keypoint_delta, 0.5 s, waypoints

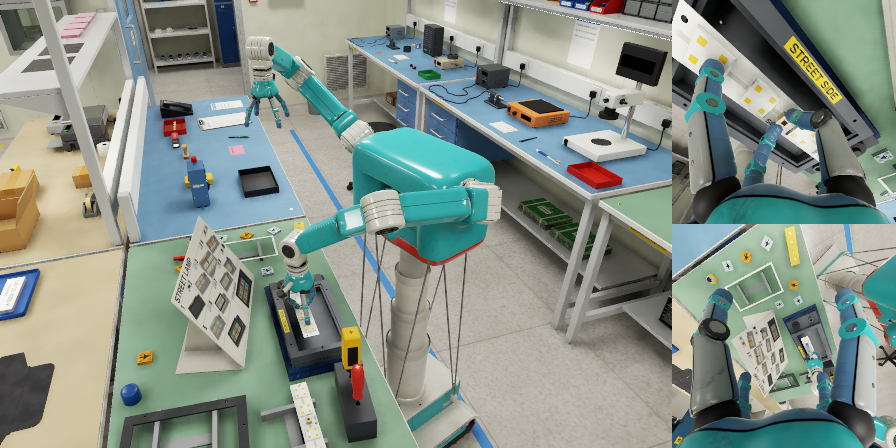R -232 532 1499, 0 100 0, 58 0 -81, 126, tips 0 -73 123, 72 0 123, 0 72 123, -72 0 123. L -126 961 1099, 1 100 1, -96 2 -28, 10, tips 0 12 123, 79 0 120, 0 -12 124, -79 0 120. Base. Camera 1071, -1 53 85, 100 3 0

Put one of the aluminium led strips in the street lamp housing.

R502499501500501500500501500 L501515501508500501489501496t500494497i500500500m500509496r500500500 B499500500
